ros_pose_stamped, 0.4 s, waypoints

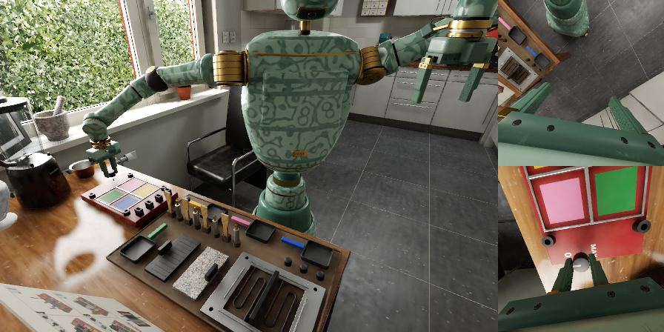R -13 -750 70, 0 0 -100, 85 -53 0, 29. L 404 232 454, 0 0 -100, 0 100 0, 110. Base. Camera 925 -272 595, -87 9 -49, 11 99 0
right_pose: {position: {x: -0.0127, y: -0.7496, z: 0.0696}, orientation: {x: 0.873, y: 0.487, z: -0.001, w: 0.000}}
right_gripper: {position: 0.0290}
left_pose: {position: {x: 0.4041, y: 0.2322, z: 0.4539}, orientation: {x: 0.000, y: 1.000, z: -0.002, w: 0.001}}
left_gripper: {position: 0.1100}
base: {forward: 0.0000, left: 0.0000, turn_left: 0.000}

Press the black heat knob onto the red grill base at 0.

right_pose: {position: {x: -0.0117, y: -0.7475, z: 0.0596}, orientation: {x: 0.873, y: 0.487, z: -0.001, w: 0.001}}
right_gripper: {position: 0.0000}
left_pose: {position: {x: 0.4041, y: 0.2323, z: 0.4538}, orientation: {x: 0.000, y: 1.000, z: -0.002, w: 0.001}}
